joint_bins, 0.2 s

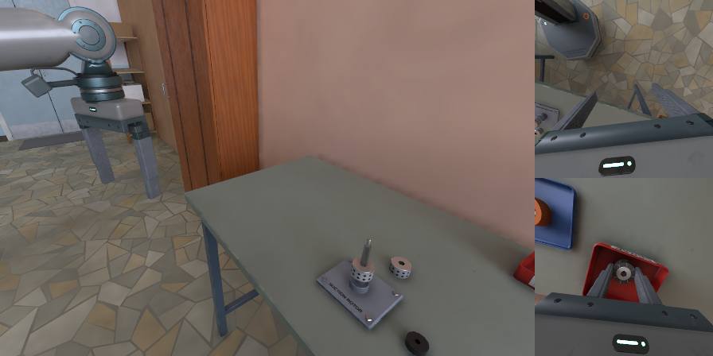R joints 99 40 -97 64 -84 91 -133, 742 -381 889, 0 0 -100, 39 92 0, 48. L joints 3 120 15 111 124 -94 26, 406 487 1094, 0 0 -100, 0 100 0, 128. Torso joints 574. Camera 137 41 1329, 80 40 -45, 44 -90 0

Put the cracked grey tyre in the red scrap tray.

128 128 128 128 128 128 128 77 128 128 128 128 128 128 128 255 128
